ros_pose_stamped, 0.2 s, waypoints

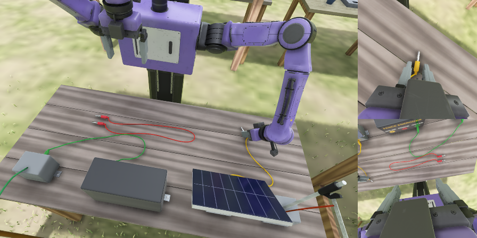R 357 -31 422, 0 0 -100, 0 -100 0, 94. L 287 476 30, -49 -24 -84, -44 90 0, 30. Base. Camera 823 177 772, -60 -4 -80, -16 99 6
right_pose: {position: {x: 0.3572, y: -0.0308, z: 0.4217}, orientation: {x: -1.000, y: 0.001, z: 0.000, w: 0.001}}
right_gripper: {position: 0.0940}
left_pose: {position: {x: 0.2866, y: 0.4757, z: 0.0302}, orientation: {x: 0.218, y: -0.933, z: 0.065, w: 0.277}}
left_gripper: {position: 0.0304}
base: {forward: 0.0000, left: 0.0000, turn_left: 0.000}

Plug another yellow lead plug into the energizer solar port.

right_pose: {position: {x: 0.3571, y: -0.0311, z: 0.4216}, orientation: {x: -1.000, y: 0.001, z: 0.000, w: 0.001}}
left_pose: {position: {x: 0.2860, y: 0.4749, z: 0.0196}, orientation: {x: 0.223, y: -0.933, z: 0.063, w: 0.274}}
base: {forward: 0.0000, left: 0.0000, turn_left: -0.001}
